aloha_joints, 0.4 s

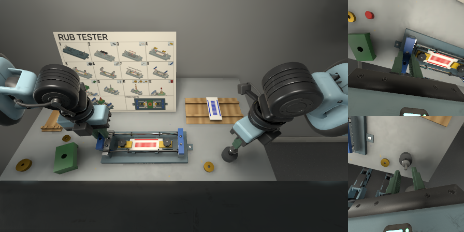R joints 100 51 -79 136 84 -97 54, 344 -195 127, 1 -1 -100, 50 -87 1, 28. L joints 123 55 -110 129 -94 77 -102, 382 234 95, 0 1 -100, 9 -100 -1, 17. Torso joints 436. Base. Head 0 56. Camera 169 0 515, 56 0 -83, 0 -100 0
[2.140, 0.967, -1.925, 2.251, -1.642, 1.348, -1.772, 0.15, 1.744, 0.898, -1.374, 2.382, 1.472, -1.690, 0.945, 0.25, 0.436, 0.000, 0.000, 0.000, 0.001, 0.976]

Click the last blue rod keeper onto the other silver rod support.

[2.123, 0.951, -1.929, 2.272, -1.666, 1.341, -1.817, 0.00, 1.744, 0.898, -1.374, 2.382, 1.472, -1.690, 0.945, 0.25, 0.436, 0.000, 0.000, 0.000, 0.000, 0.975]
